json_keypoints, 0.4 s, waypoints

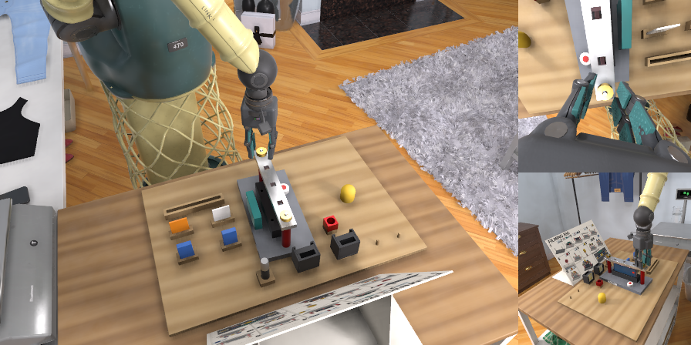R 582 29 160, 0 0 -100, -66 -75 0, 37. Base. Camera 1250 -379 894, -59 35 -73, 55 83 -4
{"arm": {"points": [582.6, 28.5, 279.8, 601.4, 50.3, 159.9, 563.5, 7.2, 159.8]}, "base": [0.0, 0.0, 0.000]}

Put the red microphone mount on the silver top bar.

{"arm": {"points": [635.9, 41.9, 304.4, 653.8, 67.9, 184.5, 618.3, 16.7, 184.3]}, "base": [-0.1, 0.0, 0.001]}
